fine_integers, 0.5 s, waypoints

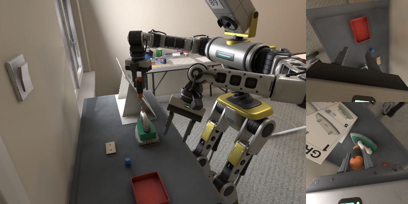R 494 -112 245, 0 0 -100, -65 76 0, 33. L 507 240 191, 41 2 -91, 74 -59 32, 54. Base. Camera 783 717 574, -35 -83 -43, -91 41 -4
49392,-11162,24493,-10969,29415,26,3258,50705,24019,19075,25958,13189,5655,5392,0,0,0

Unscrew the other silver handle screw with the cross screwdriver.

49409,-11071,25169,-7976,30455,80,34,50713,24025,19087,25959,13191,5653,5392,1,2,-3
